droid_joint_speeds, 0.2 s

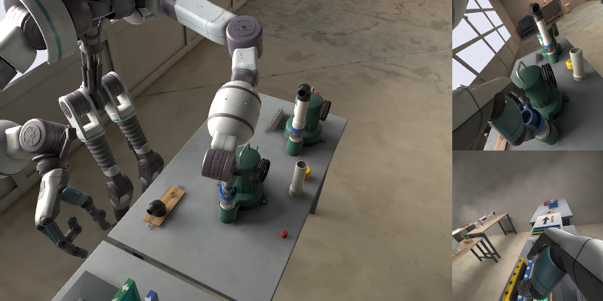R joints 21 66 2 127 22 -79 123, 664 -498 418, 74 21 -64, 26 -96 -1, 35, tips 21 20 153, 22 96 155, 9 55 93. L joints 103 6 -110 71 99 -105 -168, 672 -29 174, 0 0 -100, 59 -81 0, 32, tips 22 -31 153, 33 -83 154, 9 -83 154. Torso joints 515. Base. Camera 1171 -657 1125, -45 55 -70, 77 64 1

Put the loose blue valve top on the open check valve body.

[0.01, 0.00, -0.01, 0.00, 0.00, 0.00, 0.00, 0.70, 0.000, 0.000, 0.000, 0.000, 0.000, 0.000, 0.000, 0.000, 0.000, 0.00, 0.00, 0.00, 0.00, 0.00, 0.00, -0.02, 0.84, -0.005, 0.126, 0.035, 0.009, -0.057, 0.017, 0.001, -0.041, 0.015, 0.000, 0.000, 0.000, 0.00]
